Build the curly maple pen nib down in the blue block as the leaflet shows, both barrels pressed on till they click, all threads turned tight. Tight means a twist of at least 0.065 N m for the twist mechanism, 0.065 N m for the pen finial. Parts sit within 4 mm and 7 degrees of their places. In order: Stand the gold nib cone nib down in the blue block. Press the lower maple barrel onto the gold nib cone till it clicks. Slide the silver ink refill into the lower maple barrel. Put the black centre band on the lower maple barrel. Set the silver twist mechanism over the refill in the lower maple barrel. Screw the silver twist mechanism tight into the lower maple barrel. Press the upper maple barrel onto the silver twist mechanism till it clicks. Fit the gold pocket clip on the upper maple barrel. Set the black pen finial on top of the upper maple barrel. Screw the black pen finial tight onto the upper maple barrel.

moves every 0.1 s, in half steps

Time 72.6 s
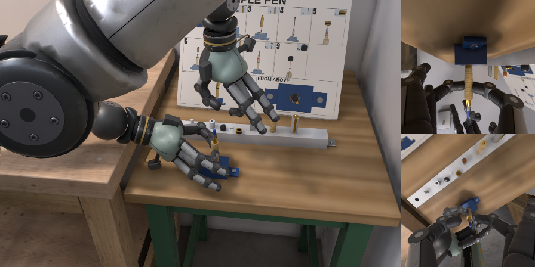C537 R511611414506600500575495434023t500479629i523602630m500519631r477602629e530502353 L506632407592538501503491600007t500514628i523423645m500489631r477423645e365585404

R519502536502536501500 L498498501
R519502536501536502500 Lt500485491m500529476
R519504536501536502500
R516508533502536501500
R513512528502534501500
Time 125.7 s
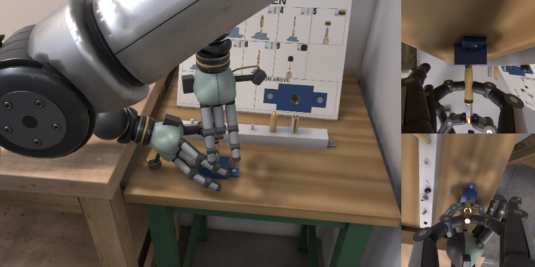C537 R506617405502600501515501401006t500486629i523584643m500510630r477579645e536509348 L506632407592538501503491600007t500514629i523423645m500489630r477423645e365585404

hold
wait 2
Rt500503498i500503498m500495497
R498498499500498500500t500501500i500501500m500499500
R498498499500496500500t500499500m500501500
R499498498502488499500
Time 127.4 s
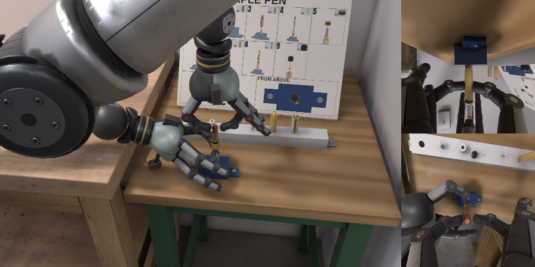C537 R506617406502600501599498513017t500482629i523596635m500516631r477598633e532503349 L506632407592538501503491600007t500514629i523423645m500489630r477423645e365585404

R498498499499448498500i500507494r500504496
Ri500504496r500503497
R499498498500498500500i500503497r500503497
hold
R498498499
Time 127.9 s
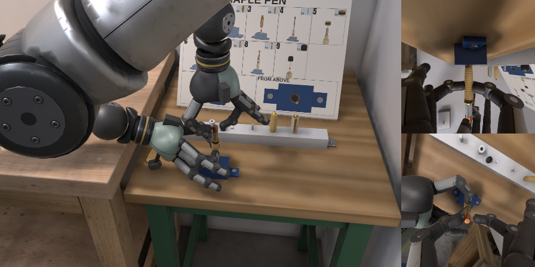C537 R506617406502600501594498535016t500482629i523602629m500516631r477600632e531502350 L506632407592538501503491600007t500514629i523423645m500489630r477423645e366585404

Rt500502500m500498500r500503497
Rt500505500m500495500
Rm500495500
Rt500504500m500495500
Rt500498500m500498500
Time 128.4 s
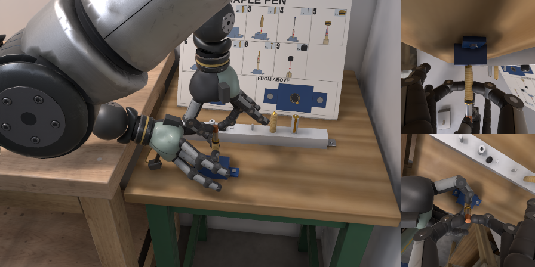C537 R506617406502600501594498535008t500486629i523602629m500512631r477599632e531502350 L506632407592538501503491600007t500514629i523423645m500489630r477423645e366585404

Rt500501499i500499501m500496498r500503497
Rt500503497i500495505m500493495r500500499
Rt500506496i500494505m500491494r500497503
R498498499502506499500i500494505r500495504
R498496499502538499500t500506497i500494505m500491496r500495504
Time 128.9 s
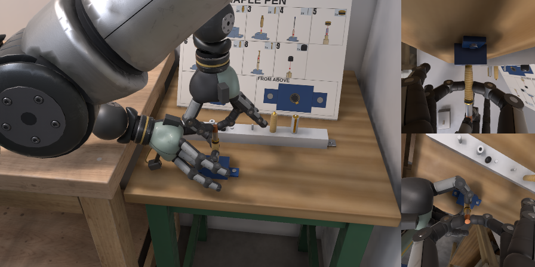C537 R506617406502600502595497530007t500486628i523596634m500510630r477594636e531502350 L506632407592538501503491600007t500514629i523423645m500489630r477423645e365585404

R499496496501574502500i500494505r500495503e504506499
R497498497501592502500i500493505r500496503
R497498497502594501500t500506497m500491495
R498498499502594501500
R498496499502592499500i500497502
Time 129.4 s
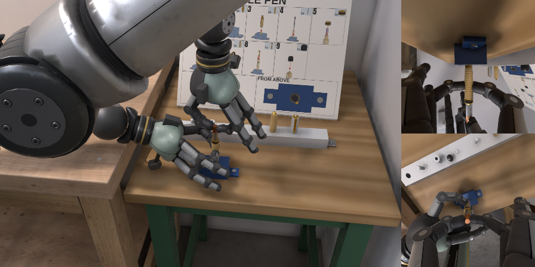C537 R506617406502600502585499447006t500486628i523589640m500510630r477589640e534505349 L506632407592538501503491600007t500514629i523423645m500489630r477423645e366585404

R498496499502594499500
R497498497501594502500 Lt500485491m500529475
R497498497502594501500
R498498499502588501500
R498498499501554502500
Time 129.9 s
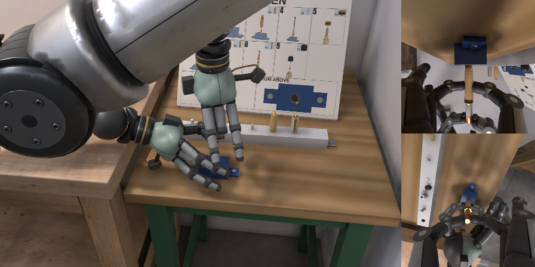C537 R506617405502600502518501402006t500486628i523587641m500510630r477589640e536509348 L506632407592538501503491600007t500514628i523423645m500489630r477423645e365585404

R498498499500518500500
hold
hold
Rt500503499m500495498
R498498499500498500500t500500499m500499500
R498498499500496500500t500499500m500501500
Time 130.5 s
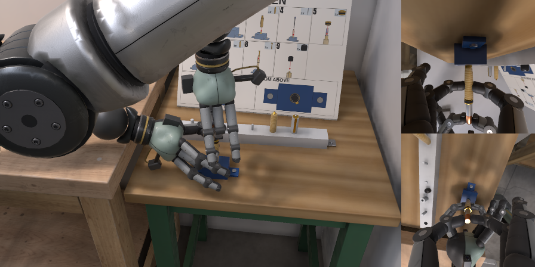C537 R505617405502600501516501401007t500486628i523587641m500511631r477589640e536509348 L506632407592538501503491600007t500514628i523423645m500489630r477423645e365585404

R499498498500486500500
R499498498499450498500t500499500m500501500e493488504
R499498498499414498500t500499500m500501500
R498498499498396499500t500496500m500503500
R498498499498392499500
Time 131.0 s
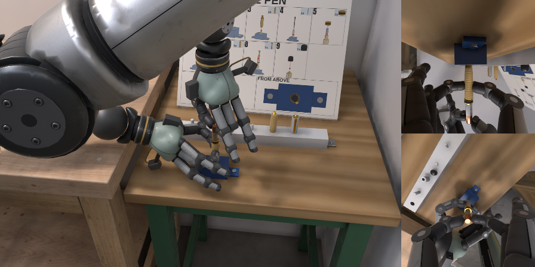C537 R506617406502600501566499425012t500484628i523587641m500513631r477589640e534506349 L506632407592538501503491600007t500514628i523423645m500489630r477423645e365585404

R498498499499394498500t500498500i500504498m500503500r500503498
R499498498499394498500i500508494r500506495
R499498498498392499500t500501500i500510492r500509493
R498498499498394499500e488482508
R498498499498394499500
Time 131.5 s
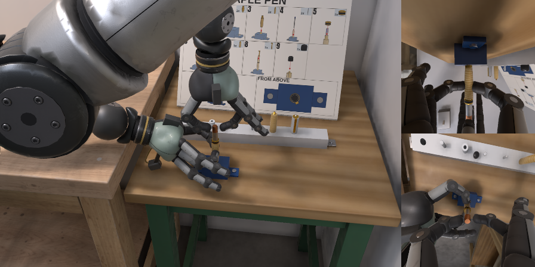C537 R506617406503600501598497517016t500482628i523592638m500516631r477595636e532502350 L506632407592538501503491600007t500514628i523423645m500489630r477423645e365585404

R498498499498400501500
R498496501500438500500i500505496r500504497
Rr500504497
R499498498i500506496r500504497
R499498498500500500500r500504496
